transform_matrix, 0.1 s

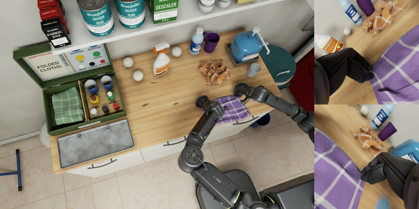R 629 -75 913, 0 0 -100, 100 10 0, 0, tips 12 28 105, 18 40 105, 4 42 105, -11 38 102, -24 40 92. L 622 138 913, 0 0 -100, -100 1 0, 7, tips 12 -20 104, 18 -39 104, 3 -39 106, -10 -39 103, -23 -40 92. Base. Camera 270 540 2077, 35 -12 -93, -30 -95 1
right matrix: -0.097 0.995 0.000 0.629 0.995 0.097 0.002 -0.075 0.002 0.000 -1.000 0.913; gripper: 0.000; thumb: 0.012 0.028 0.105; index: 0.018 0.040 0.105; middle: 0.004 0.042 0.105; ring: -0.011 0.038 0.102; little: -0.024 0.040 0.092
left matrix: -0.013 -1.000 0.004 0.622 -1.000 0.013 -0.002 0.138 0.002 -0.004 -1.000 0.913; gripper: 0.007; thumb: 0.012 -0.020 0.104; index: 0.018 -0.039 0.104; middle: 0.003 -0.039 0.106; ring: -0.010 -0.039 0.103; little: -0.023 -0.040 0.092
base: 0.000 0.000 0.000

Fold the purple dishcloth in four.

right matrix: -0.097 0.995 0.002 0.631 0.995 0.097 0.001 -0.075 0.001 0.002 -1.000 0.908; thumb: 0.014 0.042 0.101; index: 0.017 0.034 0.103; middle: 0.004 0.039 0.104; ring: -0.011 0.039 0.102
left matrix: -0.011 -1.000 0.005 0.622 -1.000 0.011 -0.001 0.139 0.001 -0.005 -1.000 0.908; gripper: 0.000; thumb: 0.013 -0.033 0.102; index: 0.018 -0.036 0.103; middle: 0.004 -0.039 0.104; little: -0.023 -0.040 0.091
